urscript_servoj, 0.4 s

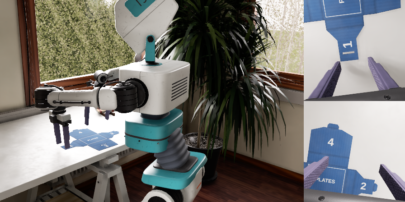R joints 90 44 -99 100 -101 79 -104, 508 -224 72, 16 -5 -99, -32 -95 0, 128. L joints 85 17 -99 75 -89 77 -50, 514 56 32, -2 -5 -100, -95 31 1, 68. Torso joints 294. Base. Camera -539 1219 695, 42 -86 -28, -89 -45 2
servoj([1.5698, 0.7749, -1.7309, 1.7501, -1.7659, 1.3726, -1.8068]) # right
rq_move(0) # right
servoj([1.4855, 0.2925, -1.7288, 1.3113, -1.5546, 1.3394, -0.8692]) # left
rq_move(119) # left
set_torso([0.294])
set_base([0.000, 0.000, 0.0000])

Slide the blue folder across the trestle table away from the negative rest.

servoj([1.5670, 0.8807, -1.7333, 1.5983, -1.8130, 1.3112, -1.9317]) # right
servoj([1.4605, 0.1957, -1.7621, 1.2039, -1.5981, 1.3330, -0.8899]) # left
set_base([0.000, 0.000, 0.0001])
